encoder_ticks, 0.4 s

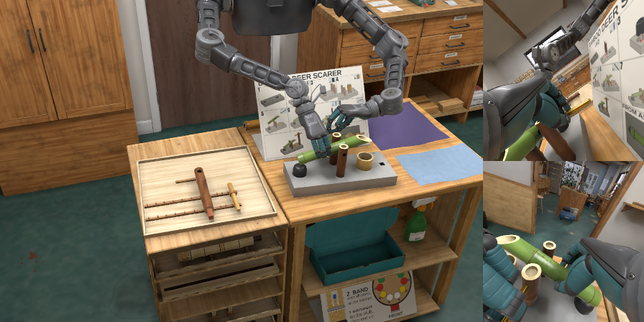R joints 79 10 -97 66 50 -45 78, 681 74 859, 4 31 -95, 100 4 6, 29, tips 16 25 124, 21 69 125, 3 69 125, -13 69 121. L joints 51 40 -60 70 137 -61 -90, 587 125 874, 5 -59 -81, -5 80 -59, 5, tips 15 -37 124, 24 -56 126, 6 -57 126, -10 -43 56. Torso joints 387. Base. Camera 1985 -346 1786, -81 9 -58, 12 99 -2
2942,2163,949,2796,2614,1539,2933,29,16,25,124,21,69,125,3,69,125,-13,69,121,2632,2505,1371,2841,3604,1350,1029,5,15,-37,124,24,-56,126,6,-57,126,-10,-43,56,387,0,0,2048

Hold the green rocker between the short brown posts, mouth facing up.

2943,2162,949,2796,2614,1540,2932,14,19,60,110,21,50,119,4,58,122,-13,64,120,2649,2487,1364,2804,3608,1337,1021,0,18,-52,119,23,-49,123,5,-50,123,-10,-43,56,387,0,0,2048
